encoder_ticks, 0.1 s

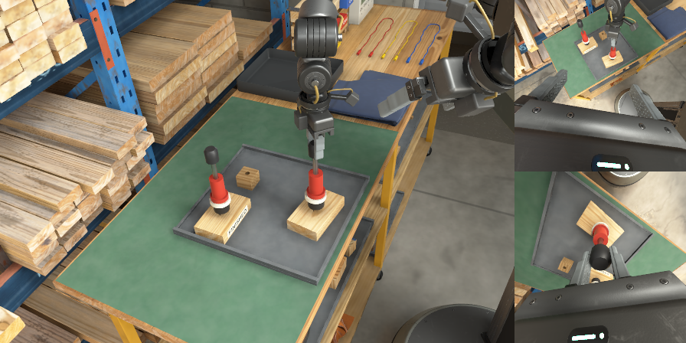R joints 101 29 -113 112 -70 2 160, 481 -210 246, 0 0 -100, -19 98 0, 33. L joints 135 45 -88 144 -53 11 -51, 383 105 560, 36 -58 -73, -93 -28 -24, 110. Torso joints 891. Camera 648 690 982, -2 -75 -66, -99 10 -9
3197,2378,762,3319,1247,2076,3872,33,3578,2562,1043,3682,1449,2171,1463,110,891

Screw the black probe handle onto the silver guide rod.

3196,2378,762,3319,1247,2076,3872,48,3578,2562,1044,3682,1449,2171,1463,110,891
